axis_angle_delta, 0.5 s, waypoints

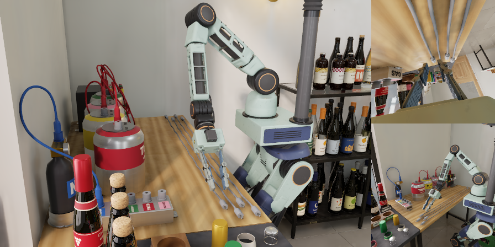R 340 381 54, 1 77 -64, -100 1 -1, 31. Base. Camera 671 1325 551, -22 -93 -29, -97 23 0

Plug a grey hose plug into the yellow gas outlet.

position: 0.4 3.7 -1.7; rotation: -0.06 -0.03 -1.00 0.5; gripper: 2.8
base: 0.0 0.0 0.0
